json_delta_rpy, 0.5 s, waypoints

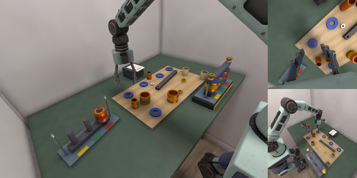R 622 28 907, 0 0 -100, -45 -89 0, 72. Base. Camera 130 384 1276, 64 -52 -57, -68 -73 -9

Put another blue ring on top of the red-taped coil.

{"arm": {"position": {"x": 0.5, "y": -1.2, "z": -74.7}, "rotation": {"roll": -0.2, "pitch": -0.2, "yaw": 0.0}}, "base": {"forward": -0.1, "left": 0.0, "turn_left": 0.0}}
